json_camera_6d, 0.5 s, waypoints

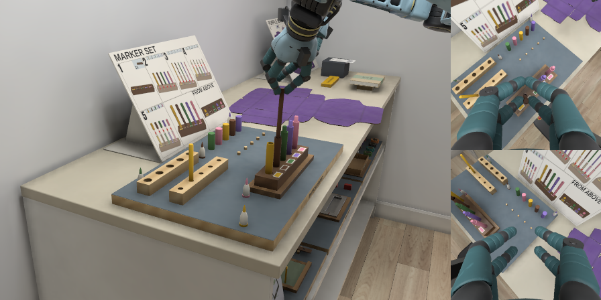R 182 -247 1194, -53 83 14, -32 -36 88, 27, tips 19 -22 131, 19 22 131, -19 22 131, -19 -22 131. L 114 -142 929, -19 59 79, 95 -10 30, 0, tips 19 5 131, 19 -8 131, -19 -11 131, -19 11 132. Base. Camera 456, 3 -93 -37
{"right": {"position": [0.182, -0.247, 1.194], "rotation": [-0.783, -0.424, -0.456, -0.319, -0.356, 0.878], "gripper": 0.027, "thumb": [0.019, -0.022, 0.131], "index": [0.019, 0.022, 0.131], "middle": [-0.019, 0.022, 0.131], "ring": [-0.019, -0.022, 0.131]}, "left": {"position": [0.114, -0.142, 0.929], "rotation": [-0.254, -0.805, 0.537, 0.948, -0.097, 0.303], "gripper": 0.000, "thumb": [0.019, 0.005, 0.131], "index": [0.019, -0.008, 0.131], "middle": [-0.019, -0.011, 0.131], "ring": [-0.019, 0.011, 0.132]}, "base": [0.000, 0.000, 0.000]}

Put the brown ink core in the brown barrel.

{"right": {"position": [0.182, -0.247, 1.194], "rotation": [-0.783, -0.422, -0.456, -0.319, -0.357, 0.878], "gripper": 0.027, "thumb": [0.019, -0.022, 0.131], "index": [0.019, 0.022, 0.131], "middle": [-0.019, 0.022, 0.131], "ring": [-0.019, -0.022, 0.131]}, "left": {"position": [0.114, -0.108, 0.944], "rotation": [-0.253, -0.806, 0.536, 0.948, -0.097, 0.302], "gripper": 0.001, "thumb": [0.019, 0.003, 0.130], "index": [0.019, -0.005, 0.130], "middle": [-0.019, -0.004, 0.129], "ring": [-0.019, 0.004, 0.129]}, "base": [0.000, 0.000, 0.000]}
